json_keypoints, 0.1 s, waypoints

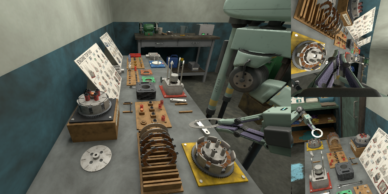R 553 51 180, -11 -85 -51, -16 -50 85, 1. Base. Camera 903 116 431, -58 -64 -51, -75 67 1
{"arm": {"points": [566.2, 152.7, 242.0, 555.0, 55.9, 171.2, 551.7, 45.4, 189.2]}, "base": [0.0, 0.0, 0.000]}

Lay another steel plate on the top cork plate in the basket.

{"arm": {"points": [547.1, 212.6, 173.7, 540.2, 99.9, 131.8, 539.6, 94.6, 151.1]}, "base": [0.1, 0.2, 0.000]}
